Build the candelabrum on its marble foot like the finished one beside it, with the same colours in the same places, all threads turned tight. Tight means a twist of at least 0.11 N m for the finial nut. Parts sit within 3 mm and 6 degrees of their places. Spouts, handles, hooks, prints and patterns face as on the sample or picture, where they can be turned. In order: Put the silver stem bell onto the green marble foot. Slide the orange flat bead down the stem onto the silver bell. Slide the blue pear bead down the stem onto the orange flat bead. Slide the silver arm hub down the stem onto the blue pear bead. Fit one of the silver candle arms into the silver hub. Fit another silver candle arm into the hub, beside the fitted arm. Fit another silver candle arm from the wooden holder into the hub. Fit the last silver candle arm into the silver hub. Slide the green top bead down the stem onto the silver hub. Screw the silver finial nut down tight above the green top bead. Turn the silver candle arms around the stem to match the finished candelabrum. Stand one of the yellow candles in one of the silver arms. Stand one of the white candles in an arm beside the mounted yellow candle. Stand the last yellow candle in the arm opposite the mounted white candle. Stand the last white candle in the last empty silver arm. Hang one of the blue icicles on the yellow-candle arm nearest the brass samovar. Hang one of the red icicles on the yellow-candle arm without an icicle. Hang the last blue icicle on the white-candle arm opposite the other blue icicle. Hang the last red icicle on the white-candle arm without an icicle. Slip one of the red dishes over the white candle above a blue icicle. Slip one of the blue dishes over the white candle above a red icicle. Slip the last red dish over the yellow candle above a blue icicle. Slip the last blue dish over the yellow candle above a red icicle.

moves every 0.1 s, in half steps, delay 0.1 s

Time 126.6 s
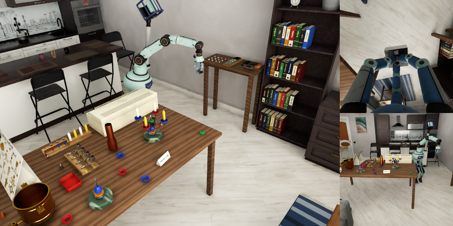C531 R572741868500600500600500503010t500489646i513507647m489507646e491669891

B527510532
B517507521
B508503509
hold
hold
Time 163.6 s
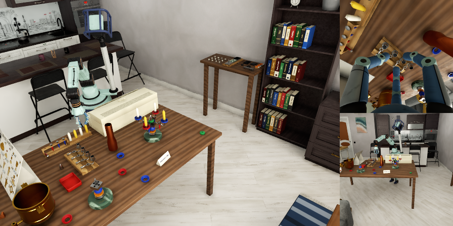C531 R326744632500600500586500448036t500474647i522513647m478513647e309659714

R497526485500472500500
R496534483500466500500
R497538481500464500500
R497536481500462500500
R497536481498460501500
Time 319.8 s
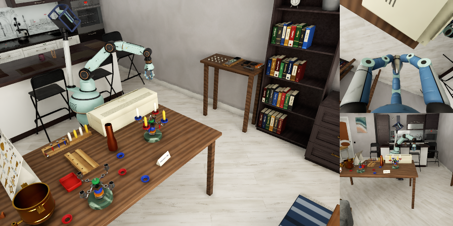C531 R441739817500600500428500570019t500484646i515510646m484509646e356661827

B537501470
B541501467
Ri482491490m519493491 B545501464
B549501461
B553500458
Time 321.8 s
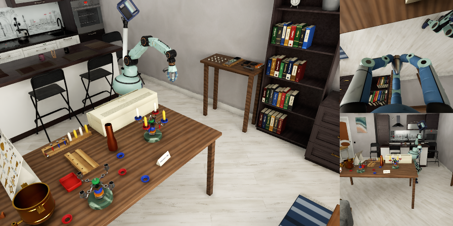C531 R497739795500600500494500600019t500484646i515510646m484509647e439661859

B575499440
Rt499510496m519492490 B575499440
B573500442
B571500443
B570500443
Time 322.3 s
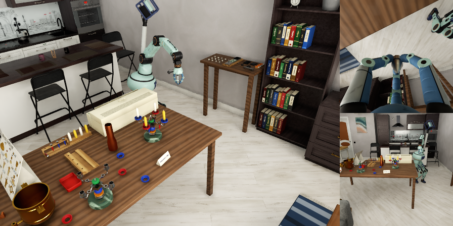C531 R510739780500600500516500599019t500484646i515509646m484509647e467661856

B568500445
B567500446
B564500449
B562500451
B560500452
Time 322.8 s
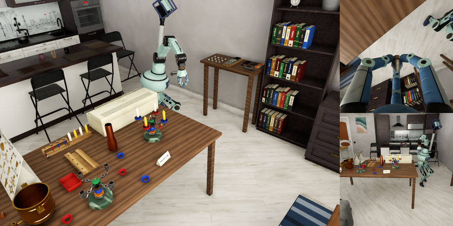C531 R518739765500600500536500593019t500484646i515509646m484509647e492661848

B556500455
B554500457
B550500460
B547501462
B543501465
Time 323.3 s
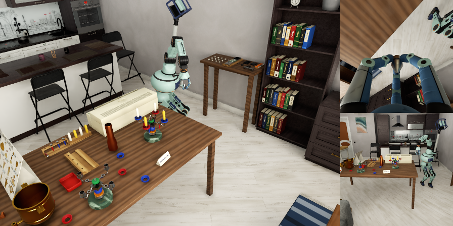C531 R522739752500600500551500586019t500484646i515509646m484509647e510661837

B540501468
B536501472
B532501475
Rt499511495i483491490m520492489 B527500478
B523500481
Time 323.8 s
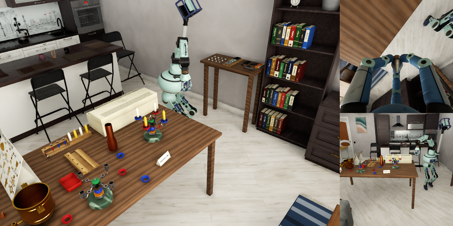C531 R524739743500600500560500580019t500484646i515509646m484509647e522661828

B519501485
B514501488
B510501492
B506500495
hold
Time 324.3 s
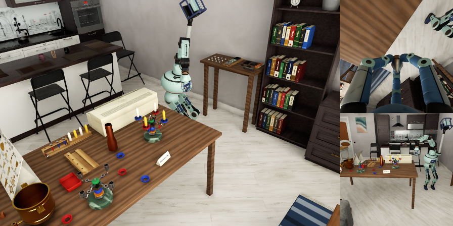C531 R524739739500600500564500577019t500484646i516509646m485510646e527661824

hold
hold
hold
Rt499511495i481492490m518492490
hold
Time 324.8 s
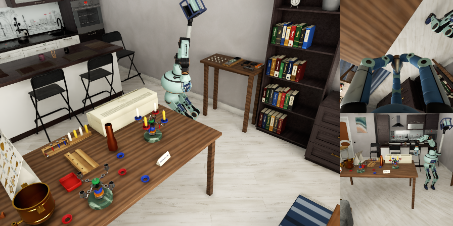C531 R523739739500600500564500577019t500484646i516509646m485510646e527661824

hold
hold
B503500498
B507501496
B512501493
B516501491
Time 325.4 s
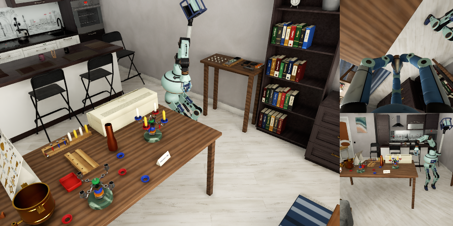C531 R523739738500600500564500577019t500484646i516509646m484510646e528661823

B520501489
B523502486
B527502483
B531502481
B536502479
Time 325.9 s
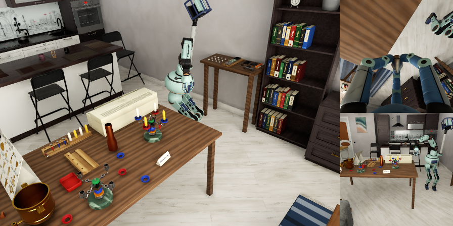C531 R527739733500600500568500574019t500484646i516509646m484510646e534661818

B540502477
B542502476
B546503473
Rt499511495i481492490m518491491 B549503471
B552502469
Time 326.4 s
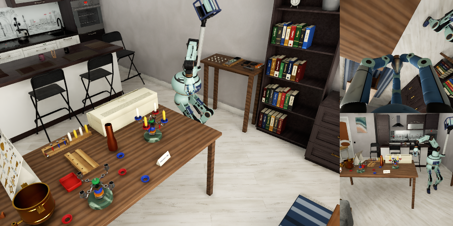C531 R532739721500600500575500566019t500484646i516509646m484510646e550661803

B554502468
B557503466
B561503464
B563503463
B566503461
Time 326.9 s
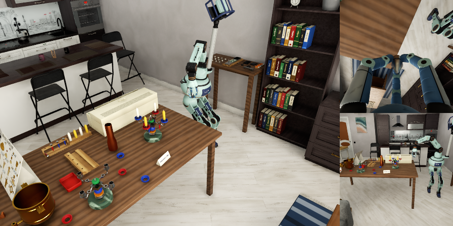C531 R537739708500600500582500558019t500484646i515510646m484509647e562661789

B567503461
B569503460
B570503458
B571503457
B573503457
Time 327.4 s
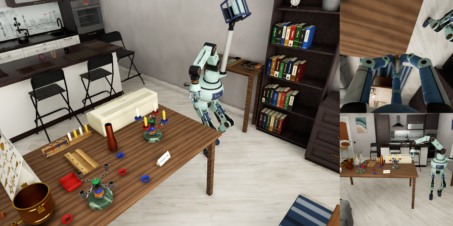C531 R541739689500600500590500544019t500484646i515510646m484509647e578661765

B575503456
B576503456
B577503455
B576502455
B576502455
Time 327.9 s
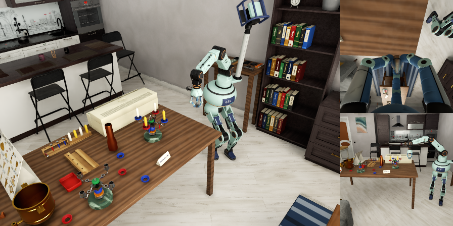C531 R541739668500600500596500529019t500484646i515510646m484509647e591661737

B576503455
B575503456
B575503456
B574503456
B573503457
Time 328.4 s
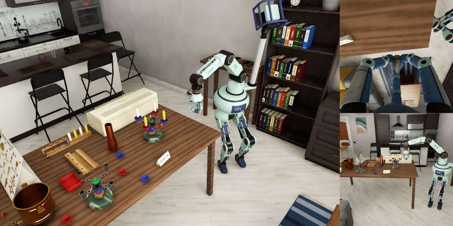C531 R538739647500600500599500513019t500484646i515510646m484509647e599661706

B571503458
B569503459
B568503460
Rt499510495i482492490m519492489 B565503461
B564503462
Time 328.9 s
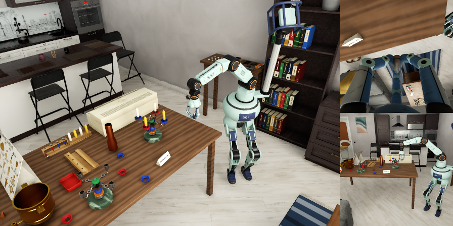C531 R533739627500600500600500497019t500484646i515510646m484509647e602661677

B562503464
B559503465
B556502467
B553502469
B550503470
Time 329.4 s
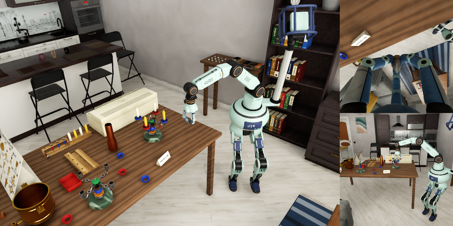C531 R524739611500600500598500482019t500484646i515510646m484509646e600661647

B546503473
B543502475
B540502476
B536502479
B532502481
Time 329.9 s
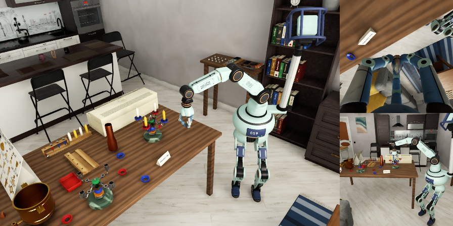C531 R518739601500600500596500473019t500484646i515510646m484509646e597661633

B528502483
B524502486
B521502488
B516501490
B512501493
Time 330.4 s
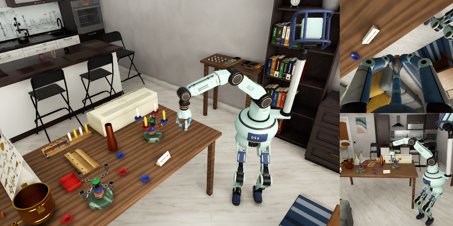C531 R514739595500600500595500468019t500484646i515510646m484509646e594661622

B508500496
hold
hold
hold
hold
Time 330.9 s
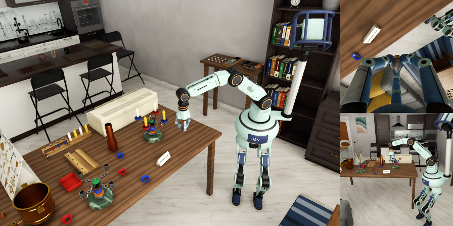C531 R512739593500600500594500466019t500484646i515510646m484509646e593661619

hold
hold
B502499499
B506498498
B512496497
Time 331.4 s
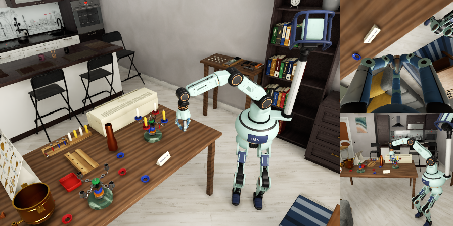C531 R512739594500600500594500466019t500484646i515510646m484509646e593661619

B519494495
B525492493
B531491491
Rt499511495i482491490m519493490 B536489490
B541487489
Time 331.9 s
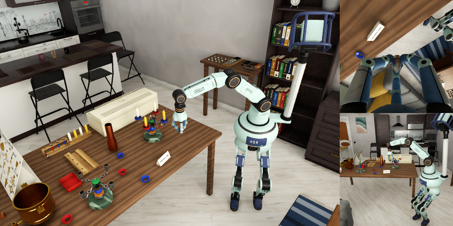C531 R505739587500600500593500464019t500484646i515510646m484509646e587661610

B546485487
B550484486
B553483485
B557482484
B561480482
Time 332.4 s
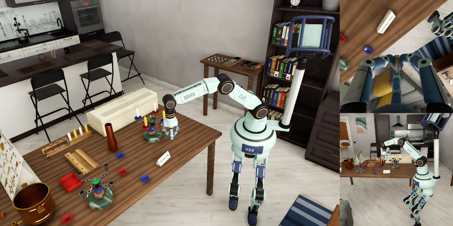C531 R489739571500600500591500459019t500484646i516509646m485510646e572661591

B564479482
B566479482
B568479481
B569478480
B570477480
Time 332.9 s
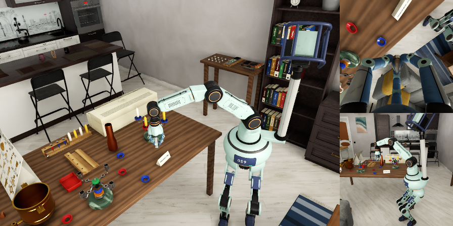C531 R466739551500600500588500453019t500484646i516509646m485510646e550661565

Rt499510495m518491490 B570477480
B569477481
B568478481
B567479481
B565479481
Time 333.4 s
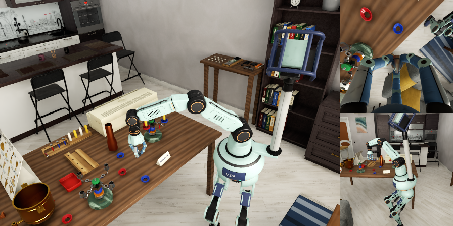C531 R439739531500600500585500447019t500484646i516509646m484509646e524661539

B563479482
B560480483
B558481484
B553483485
B549485486
